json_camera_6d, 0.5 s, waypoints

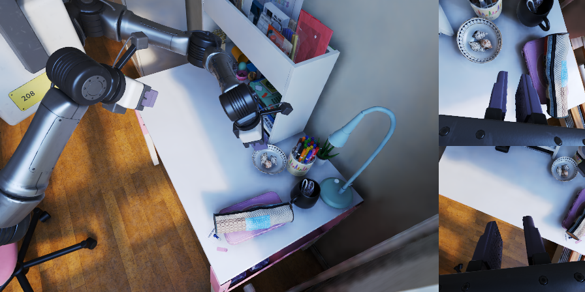R -169 -115 593, 34 -1 94, 85 42 -30, 30. L 118 -9 760, 42 56 72, -7 81 -58, 14. Camera 860, 3 -57 -82
{"right": {"position": [-0.169, -0.115, 0.593], "rotation": [0.393, -0.907, -0.148, 0.855, 0.420, -0.304], "gripper": 0.030}, "left": {"position": [0.118, -0.009, 0.760], "rotation": [0.904, -0.193, -0.382, -0.074, 0.809, -0.584], "gripper": 0.014}}

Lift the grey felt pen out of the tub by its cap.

{"right": {"position": [-0.169, -0.114, 0.593], "rotation": [0.394, -0.907, -0.148, 0.855, 0.421, -0.304], "gripper": 0.030}, "left": {"position": [0.247, -0.032, 0.853], "rotation": [0.836, -0.310, -0.453, -0.007, 0.820, -0.573], "gripper": 0.014}}
